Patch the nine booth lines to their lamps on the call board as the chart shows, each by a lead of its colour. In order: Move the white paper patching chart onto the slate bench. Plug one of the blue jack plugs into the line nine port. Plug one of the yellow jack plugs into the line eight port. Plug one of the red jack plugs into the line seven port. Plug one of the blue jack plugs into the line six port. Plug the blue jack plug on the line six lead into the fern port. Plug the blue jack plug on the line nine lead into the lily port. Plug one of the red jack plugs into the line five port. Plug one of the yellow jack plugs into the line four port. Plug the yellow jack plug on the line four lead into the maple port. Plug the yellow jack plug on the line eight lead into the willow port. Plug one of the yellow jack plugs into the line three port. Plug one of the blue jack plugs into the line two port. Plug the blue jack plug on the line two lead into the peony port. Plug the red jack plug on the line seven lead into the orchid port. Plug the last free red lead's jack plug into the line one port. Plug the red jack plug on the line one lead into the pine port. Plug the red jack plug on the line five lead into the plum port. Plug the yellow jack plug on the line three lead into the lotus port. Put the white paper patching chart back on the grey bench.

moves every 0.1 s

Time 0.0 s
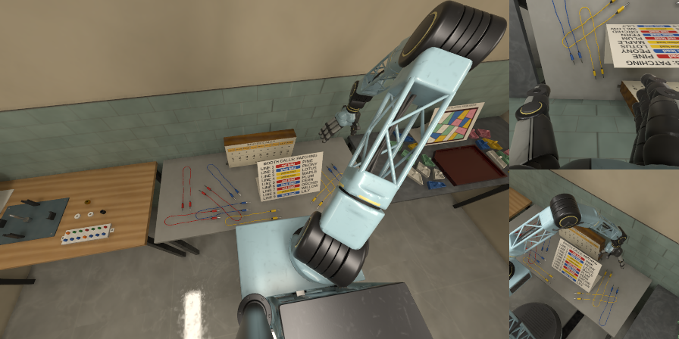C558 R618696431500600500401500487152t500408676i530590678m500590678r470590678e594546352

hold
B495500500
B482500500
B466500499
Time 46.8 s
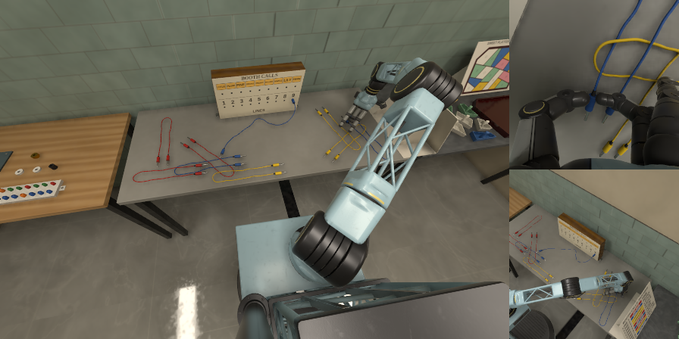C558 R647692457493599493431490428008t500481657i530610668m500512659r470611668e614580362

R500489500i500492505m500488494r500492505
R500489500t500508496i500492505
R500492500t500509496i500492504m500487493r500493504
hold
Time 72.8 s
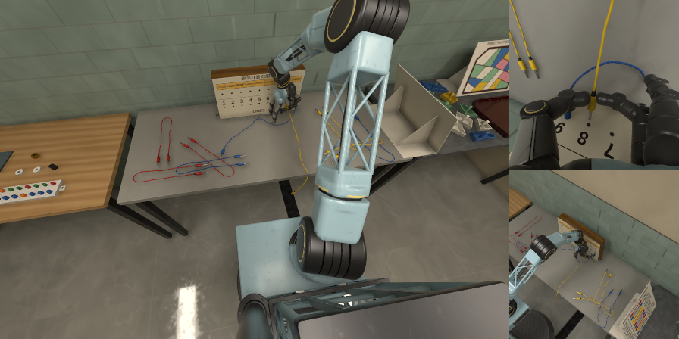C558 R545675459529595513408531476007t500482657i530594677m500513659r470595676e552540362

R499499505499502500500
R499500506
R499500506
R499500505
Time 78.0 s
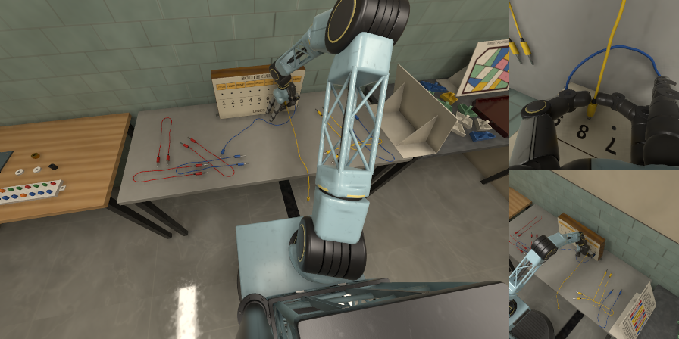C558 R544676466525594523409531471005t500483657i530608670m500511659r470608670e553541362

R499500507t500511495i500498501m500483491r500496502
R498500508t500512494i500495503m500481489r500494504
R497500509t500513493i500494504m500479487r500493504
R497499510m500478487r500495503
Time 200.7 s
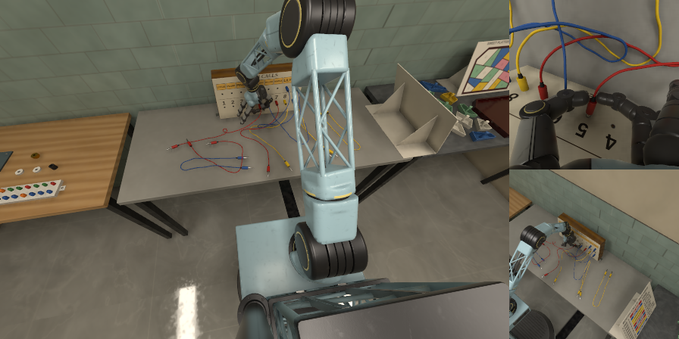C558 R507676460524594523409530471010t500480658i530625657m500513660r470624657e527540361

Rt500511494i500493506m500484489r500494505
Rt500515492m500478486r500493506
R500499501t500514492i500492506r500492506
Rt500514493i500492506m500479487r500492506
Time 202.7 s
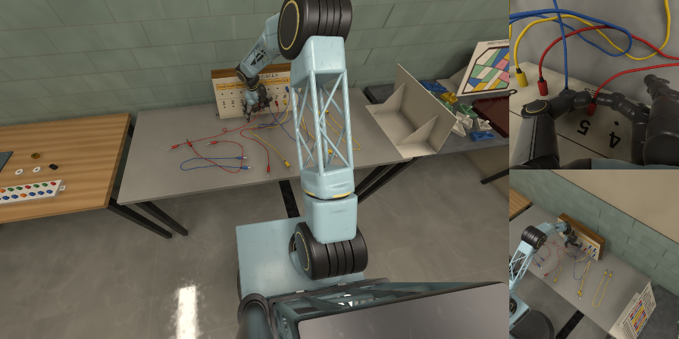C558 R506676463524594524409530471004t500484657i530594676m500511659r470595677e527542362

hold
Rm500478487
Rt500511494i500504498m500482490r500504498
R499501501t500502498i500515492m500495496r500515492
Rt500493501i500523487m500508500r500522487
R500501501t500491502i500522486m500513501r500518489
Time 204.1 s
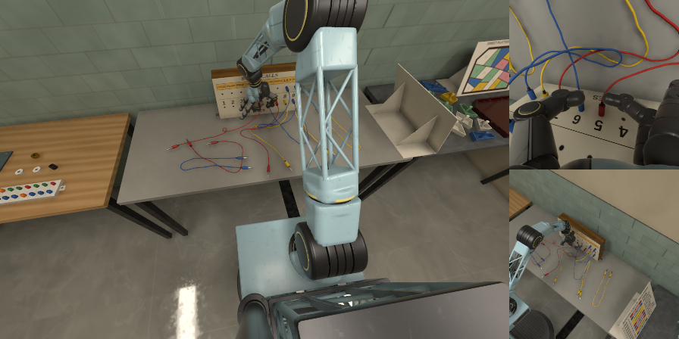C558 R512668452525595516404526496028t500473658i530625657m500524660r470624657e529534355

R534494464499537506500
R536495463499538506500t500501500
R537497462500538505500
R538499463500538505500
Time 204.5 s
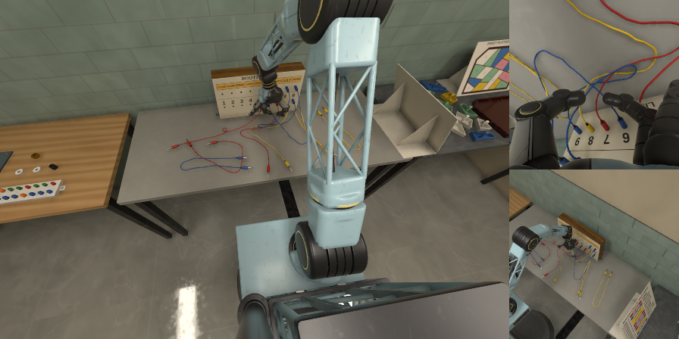C558 R526666437522598503413518547027t500474658i530625657m500524660r470624657e533527347

R539501463501537505500
R540503465502537504500
R541506468502537503500
R541508470502537503500
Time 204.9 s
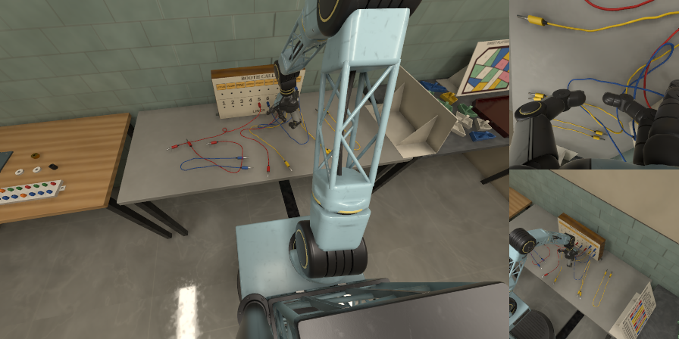C558 R542667422515599497449511585027t500474658i530625657m500524660r470624657e538521340

R542509472503537503500
R543510474504537502500
R543511476504536501500
R544512479504536501500
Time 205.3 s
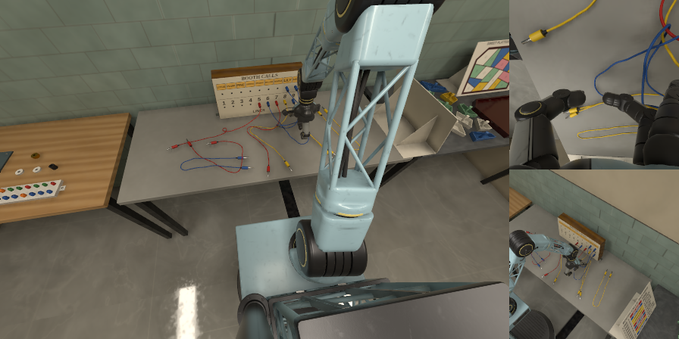C558 R559671411510599496500504600027t500474658i530625657m500524660r470626655e543518336

R545511481505537501500r500498502
R546511481505538500500r500495505
R545511482505538499500r500493507
R541512485504537498500r500493506
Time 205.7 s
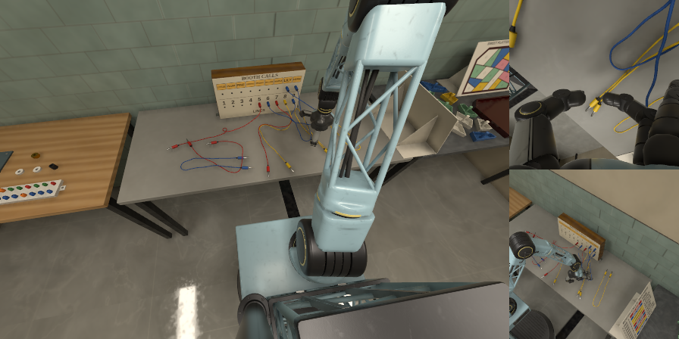C558 R577676404508600499549497587027t500474658i530625657m500524660r470628653e546518335

R536514487504533498500r500493507
R532517487503529499500
R520517493502519499500r500501500
R511516494501512500500r500502498
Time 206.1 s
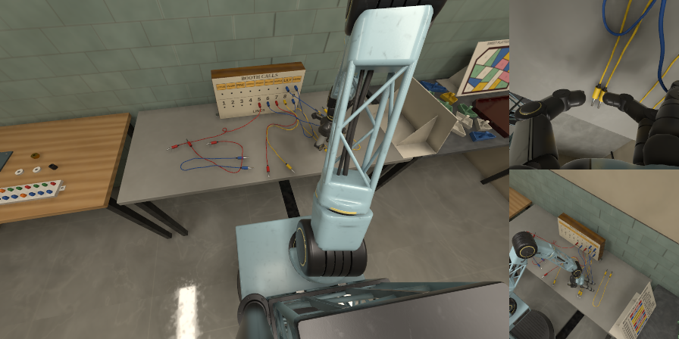C558 R588681401512599501574490567027t500474658i530627655m500524660r470622659e546521339

R510512494i500497502
R510507493500509503500i500496503r500502498
Ri500494505
R508504494i500493506r500504496
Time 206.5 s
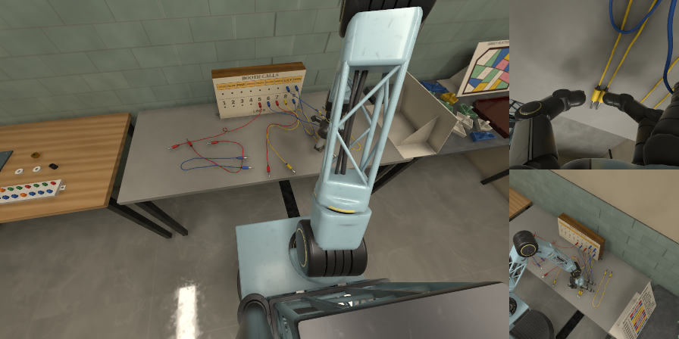C558 R589684401515599502573487568027t500474658i530629653m500524660r470622659e545522341

Ri500493507
R508503494i500492507
Ri500491508r500504496
R507503494i500491508
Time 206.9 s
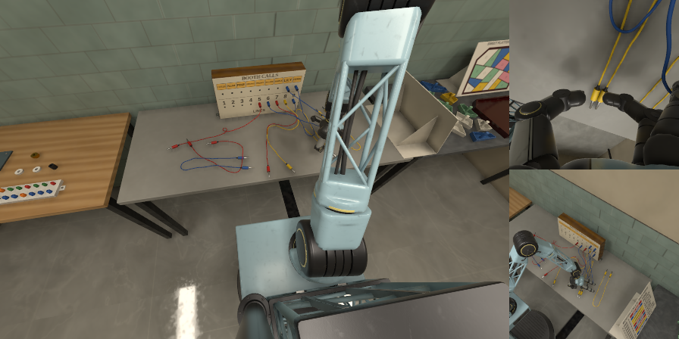C558 R589684401515599502572487568027t500474658i530627655m500524660r470622660e545522341

Ri500492507
Ri500492507
Ri500492507
R504496496499503504500
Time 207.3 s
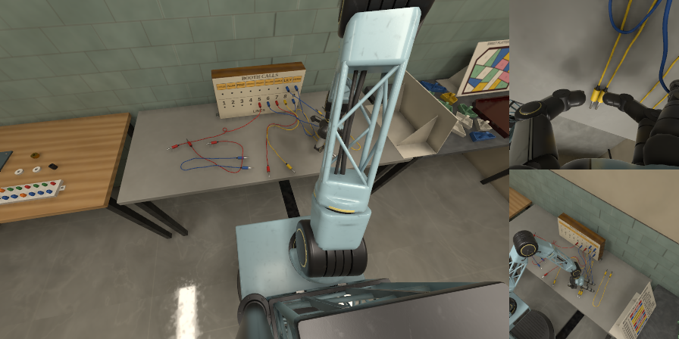C558 R589684401516599502572487568027t500474658i530625657m500524660r470622660e545522341

R498486500499491503500
R494476501499483503500
R492469502498478504500
R492466502497477503500i500503498
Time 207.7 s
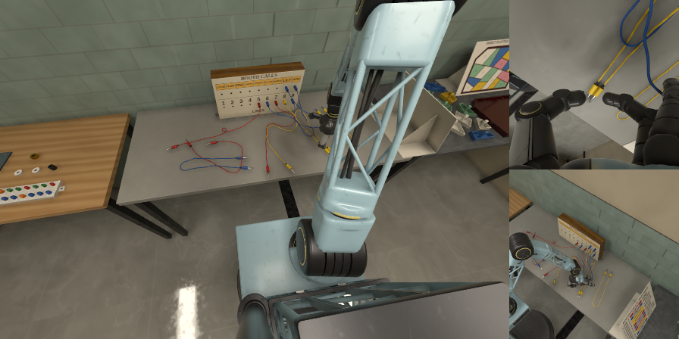C558 R586673401513599504548490587027t500474658i530618662m500524660r470622660e547517333

R496467502497480503500i500506495
R499467502497481503500
R502463503496479502500i500503497
R503459502495477501500i500504496
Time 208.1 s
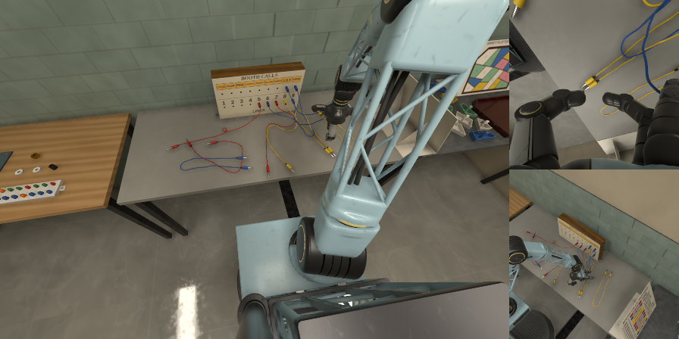C558 R586659402509600503520495598027t500474658i530621660m500524660r470622660e551511322

R504458503495477501500
R505459502495477501500
R505459503495477500500
R504459502495478500500
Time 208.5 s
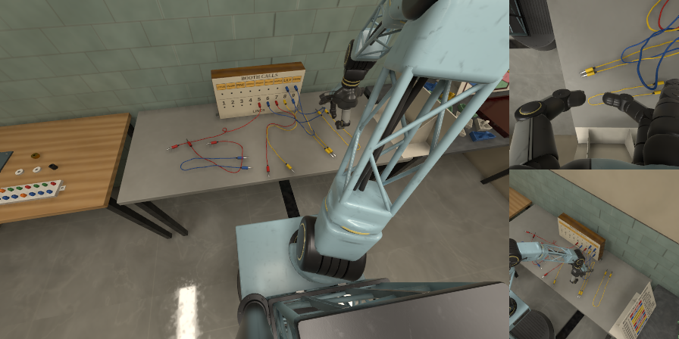C558 R588641403509600499487502599027t500474658i530622660m500524660r470622660e552508313

R503459501495481499500
R504459500496484499500
R504458500497487499500
R504459499497489499500
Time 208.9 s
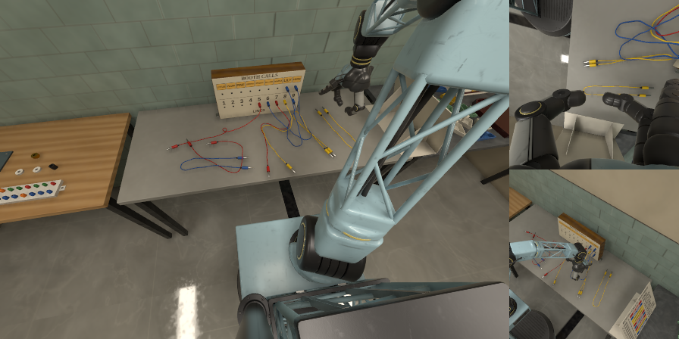C558 R589624402510599497465507593027t500474658i530622660m500524660r470622659e552505306

R504461498497490499500
R503466499497492499500
R503475499498494499500
R502486500499496500500
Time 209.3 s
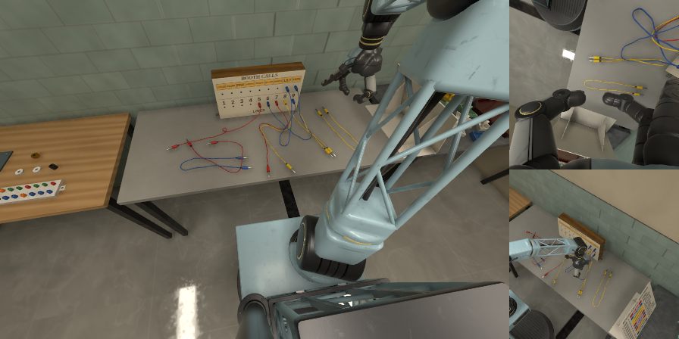C558 R591611402512599495455510589027t500474658i530622660m500524660r470622659e551504301

R501494500
hold
hold
hold
R500501500500501500500i500503497r500503497
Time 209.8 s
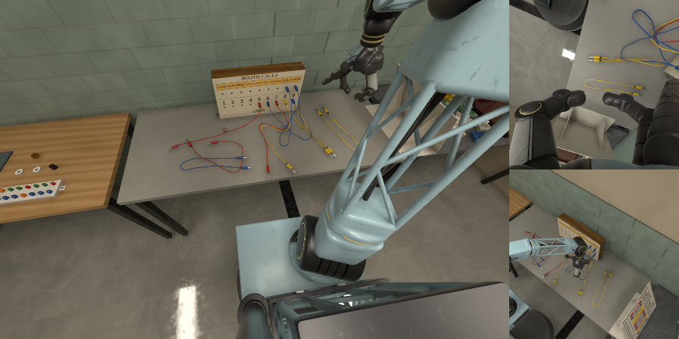C558 R591610402512599495454510588027t500474658i530622660m500524660r470622659e551504301

R500507500500505500500t500504500m500496500
R499516501501511501500t500505500m500495500
R498531502502520501500m500495500
R498544503503527501500t500504500m500496500
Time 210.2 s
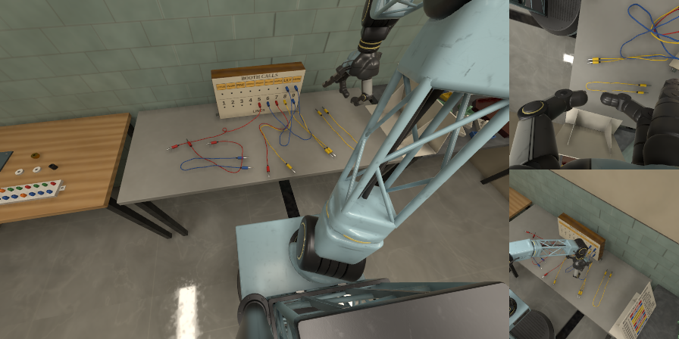C558 R590617402510599495469508595019t500478658i530621660m500520660r470621660e551504304

R498554503503532500500t500501499i500503497m500495498r500503498
R498558503504535500500t500499500i500504496m500499500r500504497
R497559502504537500500t500499500m500499500
R497559502504537500500t500503499i500502498m500495498r500499500
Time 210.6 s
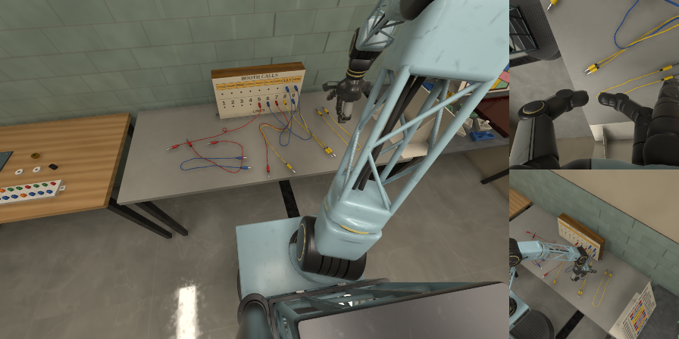C558 R589640403507600495518504598015t500479658i530620661m500517660r470624657e552509316

R497559502504536499500t500501500i500505496m500500501r500500499
R497560502504536498500t500502500i500503497r500502498
R497556502504536498500r500503497
R497553502504535498500i500505496r500503497
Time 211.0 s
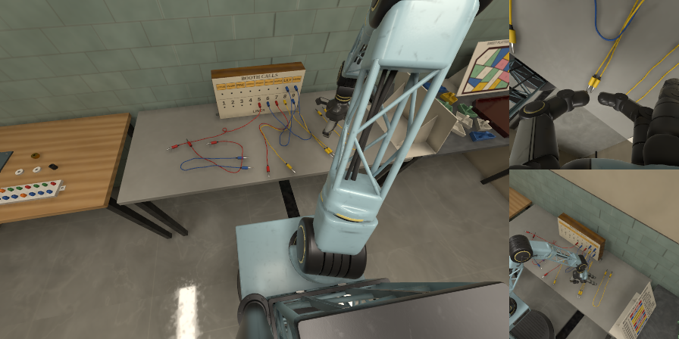C558 R588665404506600495565500576013t500480658i530620661m500516660r470620661e551516331

R498547501503530497500i500505496m500501500r500505496
R498541501502523497500r500505496
R498530501502514499500
R500520500501506500500r500504496
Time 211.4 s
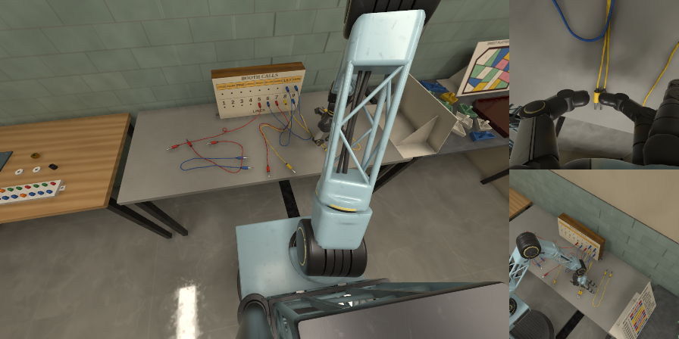C558 R588682405507600496587496549013t500481658i530624658m500517660r470623659e548524343

R500510500501502500500r500502498
R500504500r500501499
R500501500
hold
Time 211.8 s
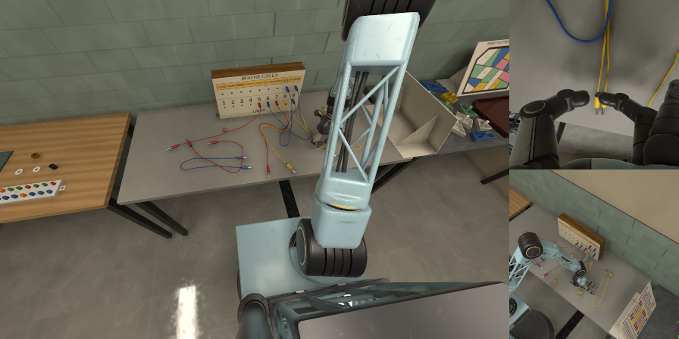C558 R587685405507600496588495547013t500481658i530624657m500517660r470625657e548525345

hold
hold
R500505502
R500511504500500499500
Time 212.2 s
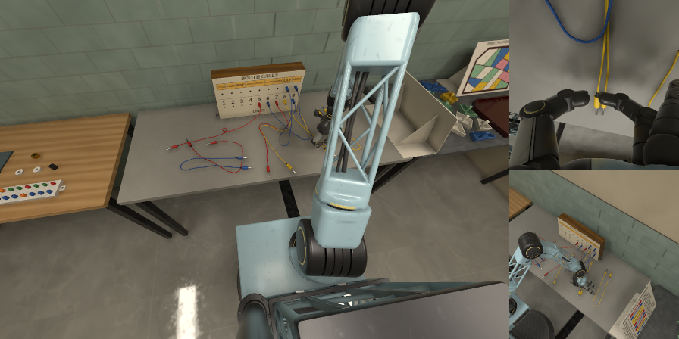C558 R587686406507600496588495547013t500481658i530624657m500517660r470625657e549526346

R500517504
R500518503
R500514501
R500510500
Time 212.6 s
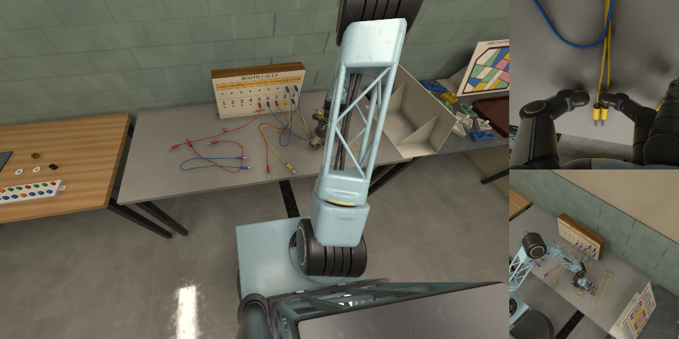C558 R587693407508600496588495547013t500481658i530624657m500517660r470625657e549530351

R500506500
R500504500
hold
Rt500499500
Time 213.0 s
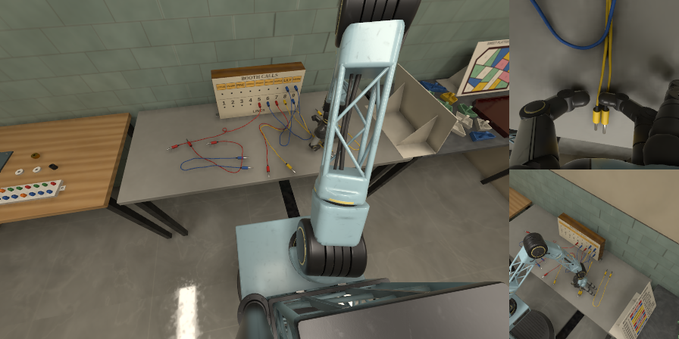C558 R587694407508600496588495547013t500481657i530624657m500517660r470625657e549531352

hold
Rm500501500
Rt500501501m500499500
Rt500504501m500496501
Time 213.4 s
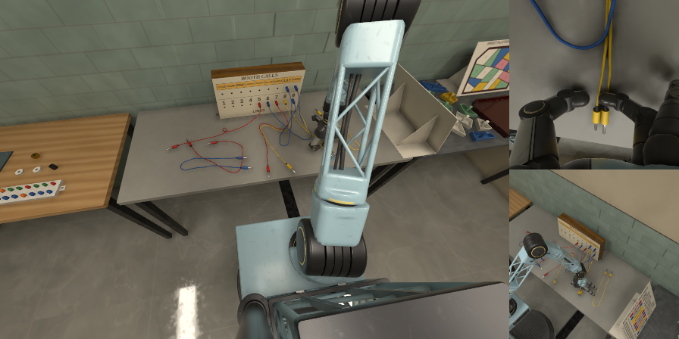C558 R587694407508600496588495547013t500481657i530624657m500517660r470625657e549531352

Rm500496501
Rt500504500m500495500
Rt500504500m500495500
Rm500495500
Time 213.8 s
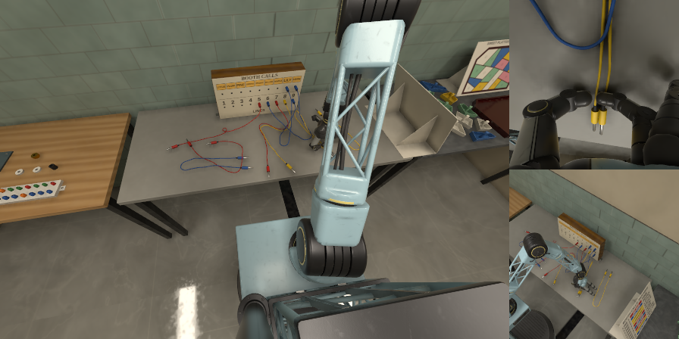C558 R587694407508600496588495547005t500485658i530624657m500513660r470625657e549531352

Rt500503500m500495500
Rt500504500m500495500
Rt500504500m500495500
Rt500504500m500495500
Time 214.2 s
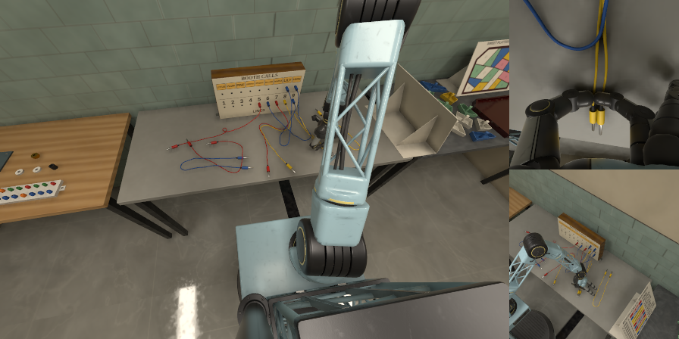C558 R587694407508600496588494547000t500488658i530624657m500509660r470625657e549530352

Rt500504500m500500499
R500501499t500501499m500497498
Rt500504497i500497502m500493496r500495504
Rt500505496i500493506m500489494r500493506
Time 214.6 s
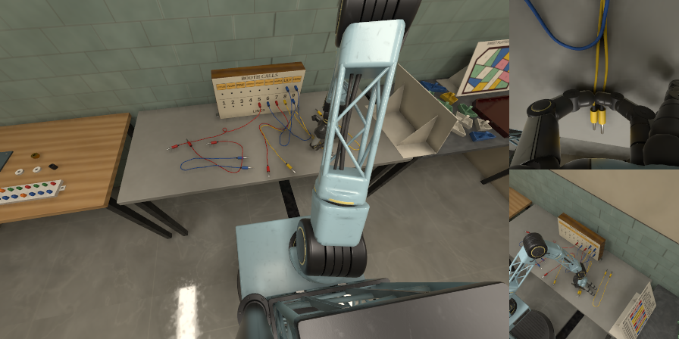C558 R587694407508600496588494547000t500489658i530624658m500509660r470624657e549530352

R500501500t500506496i500493506m500488494r500493506
Ri500492506r500492506
Ri500492506m500489494r500492506
Ri500492506r500492506
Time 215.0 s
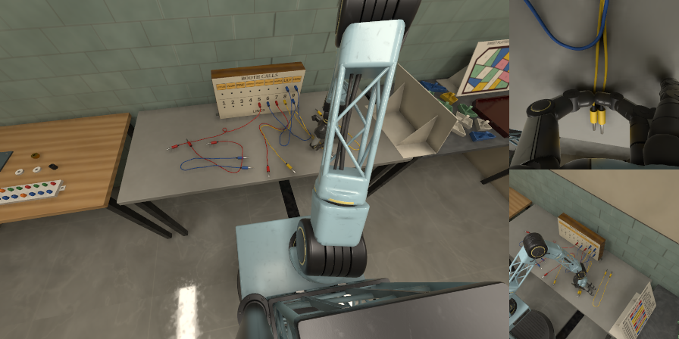C558 R587694407508600496588495547000t500489658i530614665m500509660r470615665e549530352

Ri500492505r500492505
R500500500i500492505r500492505
R500496500i500492505r500492505
R498491499500499499500i500492505r500492505
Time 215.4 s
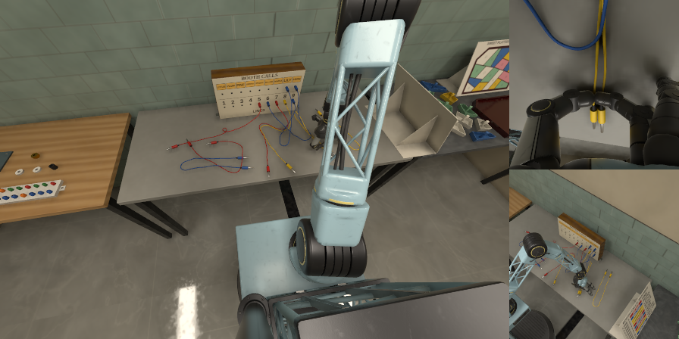C558 R588693407508600497588494547000t500489658i530610669m500509660r470605671e549530351

R493490497502499496500i500492505r500493504
R487492496504499492500i500492504r500496502e473491490
R482497495504497492500i500494503r500498501e473493491
R481499495503493495500i500495502r500498501e479495493
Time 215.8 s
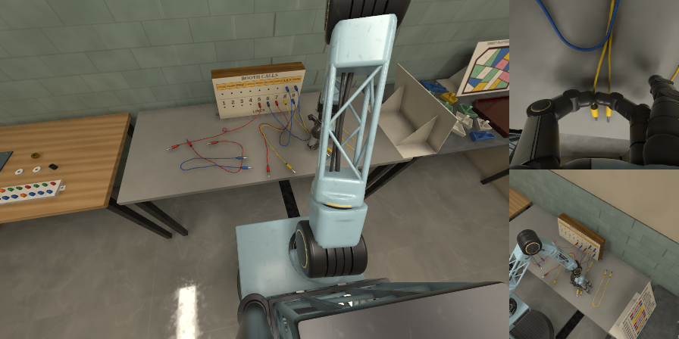C558 R583690406517599501586485549000t500489658i530600674m500509660r470599675e541527347

R479501494501489498500i500495502e486495493
R476502493500486499500
R477504494500488500500
R482504495500491500500r500499500
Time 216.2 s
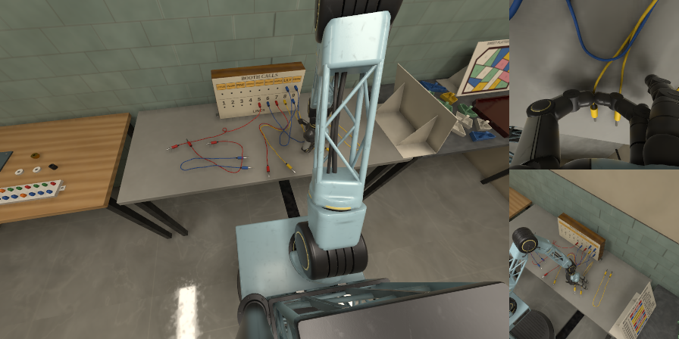C558 R574691403518598506576482562000t500489658i530595676m500509660r470598675e536525345

R488506497
R491507497r500499500
R495505499r500498501
hold
